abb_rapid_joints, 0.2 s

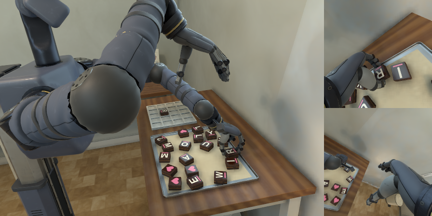R joints 115 42 -76 111 -96 98 -113, 489 -141 407, 0 0 -100, 100 0 0, 96, tips 15 -12 123, 21 106 124, 4 106 125, -13 107 122, -28 104 102. L joints 79 17 -100 80 44 -69 86, 636 44 30, 0 0 -100, -99 -17 0, 46, tips 15 -17 125, 24 -78 125, 7 -78 125, -10 -40 66, -21 -39 59. Torso joints 721. Camera 374 -742 601, 1 91 -41, 99 -5 -10
T_ROB_R: MoveAbsJ [115.2,42.1,-76.3,110.9,-96.1,98.5,-112.7], vmax, fine, tool0;
T_ROB_R: g_MoveTo 96.0;
T_ROB_R: Set_thumb [14.9,-12.0,123.1];
T_ROB_R: Set_index [21.1,105.6,124.2];
T_ROB_R: Set_middle [3.9,106.3,125.3];
T_ROB_R: Set_ring [-12.6,106.7,121.6];
T_ROB_R: Set_little [-28.2,104.3,102.2];
T_ROB_L: MoveAbsJ [79.1,17.0,-100.1,79.6,43.6,-68.9,86.4], vmax, fine, tool0;
T_ROB_L: g_MoveTo 45.7;
T_ROB_L: Set_thumb [15.1,-17.1,124.5];
T_ROB_L: Set_index [23.8,-77.5,125.5];
T_ROB_L: Set_middle [6.7,-78.1,124.9];
T_ROB_L: Set_ring [-9.6,-40.1,65.8];
T_ROB_L: Set_little [-21.0,-39.0,59.5];
Set_torso [721.1];

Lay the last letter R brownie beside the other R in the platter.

T_ROB_L: MoveAbsJ [78.7,17.0,-100.2,79.3,43.2,-68.6,86.5], vmax, fine, tool0;
T_ROB_L: g_MoveTo 37.0;
T_ROB_L: Set_thumb [15.0,-20.6,124.5];
T_ROB_L: Set_index [23.7,-72.3,125.5];
T_ROB_L: Set_middle [6.7,-73.4,124.9];
T_ROB_L: Set_ring [-9.7,-39.6,66.0];
T_ROB_L: Set_little [-21.1,-39.0,59.8];
